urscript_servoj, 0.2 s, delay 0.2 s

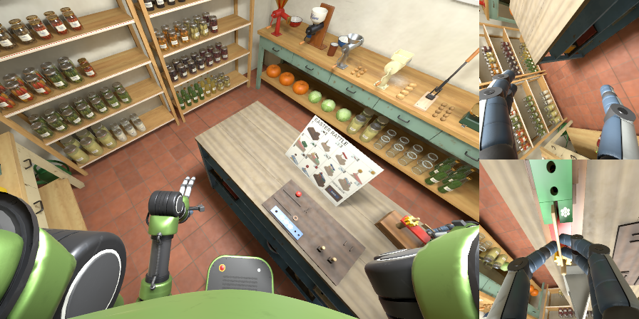R joints 75 28 62 26 -53 157, 304 -803 174, 19 6 -98, -54 84 -5, 0, tips 0 -9 145, 12 8 146, -12 9 146. L joints 0 -29 140 0 -107 0, 370 220 271, 70 0 -72, -72 0 -70, 126, tips 0 75 145, 12 -74 147, -12 -74 147. Torso joints 815. Base. Camera 101 1 988, 54 3 -84, 6 -100 0
servoj([1.3104, 0.4929, 1.0879, 0.4516, -0.9330, 2.7440]) # right
rq_move(255) # right
set_thumb([0.000, -0.009, 0.145]) # right
set_index([0.012, 0.008, 0.146]) # right
set_middle([-0.012, 0.009, 0.146]) # right
servoj([0.0032, -0.5032, 2.4487, 0.0000, -1.8741, -0.0025]) # left
rq_move(0) # left
set_thumb([0.000, 0.075, 0.145]) # left
set_index([0.012, -0.074, 0.147]) # left
set_middle([-0.012, -0.074, 0.147]) # left
set_torso([0.815])
set_base([0.000, 0.000, 0.0000])

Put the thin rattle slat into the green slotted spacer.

servoj([1.3149, 0.5675, 0.9809, 0.4370, -0.9981, 2.7809]) # right
set_thumb([0.000, -0.001, 0.142]) # right
set_index([0.012, 0.001, 0.144]) # right
set_middle([-0.012, 0.003, 0.143]) # right
servoj([0.0053, -0.5031, 2.4483, 0.0002, -1.8741, -0.0041]) # left
set_base([0.000, 0.000, -0.0002])
